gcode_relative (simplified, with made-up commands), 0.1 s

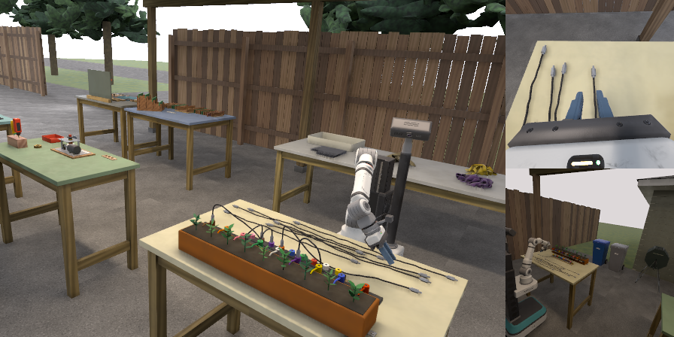R 519 348 97, -12 65 -75, 98 18 0, 25. Base. Camera 1868 740 816, -74 -61 -29, -65 76 6

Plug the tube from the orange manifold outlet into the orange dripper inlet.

G91 G1 X-0.2 Y9.0 Z-8.2 A1.7 B0.0 C-1.8 S24.6
